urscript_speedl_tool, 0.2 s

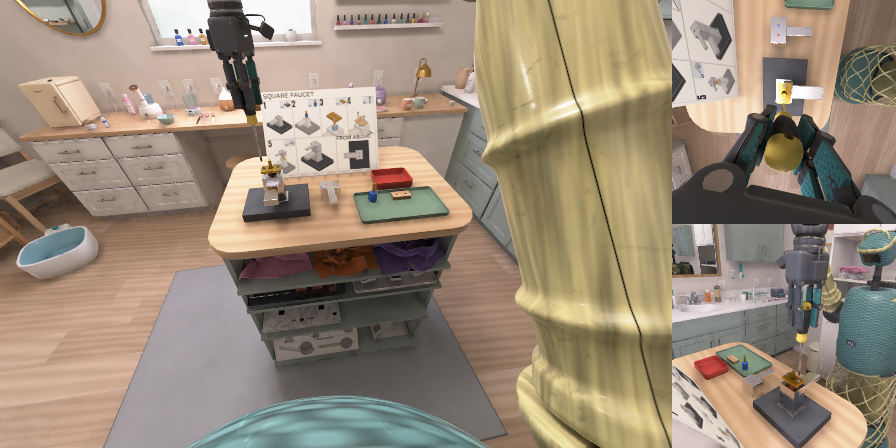R -215 143 630, 0 100 0, -11 0 -99, 31. Base. Camera 462, -1 65 76, 100 2 0

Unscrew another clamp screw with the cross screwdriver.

speedl(in_tool([0.002, -0.003, -0.001, 0.00, -0.01, 0.29]), a=5)
rq_move(255)
set_base([0.000, 0.000, 0.00])
